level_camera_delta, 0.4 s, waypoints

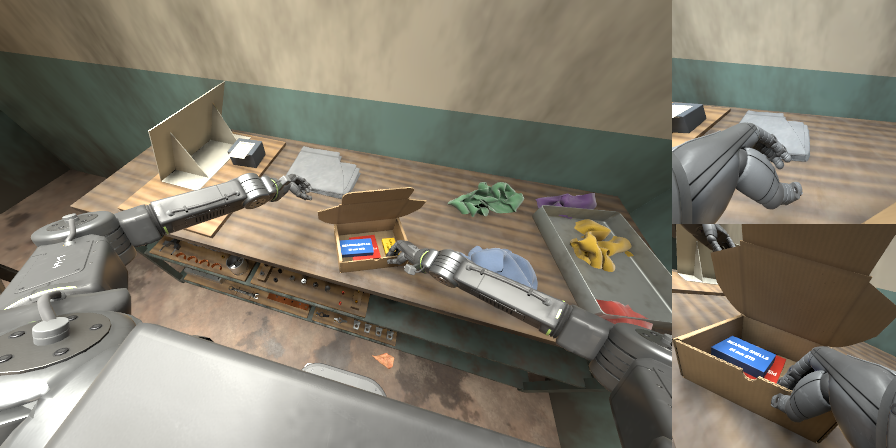R 169 628 338, -44 90 4, -9 -9 99, 0, tips 13 34 104, 18 43 105, 5 44 105, -10 45 101, -23 45 92. L -87 508 508, 70 71 7, 10 0 -100, 26, tips 13 -20 104, 18 -59 105, 3 -59 105, -11 -59 102, -23 -61 92. Base. Head 15 53. Camera 1487, 0 80 60, 100 0 0

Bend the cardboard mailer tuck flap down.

R486500477500520500500t504528485i498482491m500492496r500497499l501499499 L500500500500500500501t500500500i500500500m500500500r500500500l500499500 B500500500
